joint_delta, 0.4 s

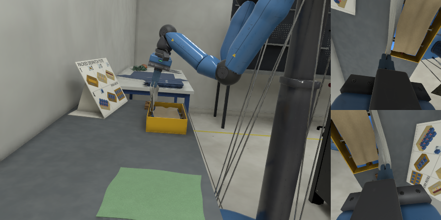R joints 6 6 119 1 -114 -96, 481 -252 1004, 20 0 -98, 98 1 20, 2. L joints -38 20 100 -8 -111 -55, 481 -65 1005, 20 0 -98, -98 0 -20, 3. Torso joints 762. Base. Camera 448 1121 1193, -2 -97 -25, -100 0 7

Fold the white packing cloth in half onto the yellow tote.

R501497499500504499498 L499498497500505502497 B500500500
